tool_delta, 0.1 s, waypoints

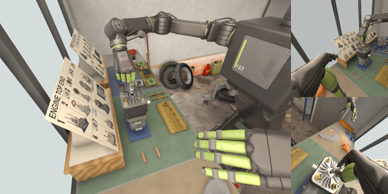R -76 331 473, 0 100 -3, 33 -3 -94, 0, tips 15 36 124, 16 57 125, 7 45 63, -10 43 56, -22 41 51. L 164 265 145, -19 86 47, 96 27 -10, 96, tips 8 30 114, 22 -117 119, 4 -118 124, -14 -119 117, -38 -123 85. Base. Camera 623, -3 65 76, 100 4 0

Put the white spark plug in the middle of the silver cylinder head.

R500500504500501500501t502515495i502485494m500500500r500500500l500500500 L499500500500499499500t500500500i500500500r500500499l500499500 B500500500
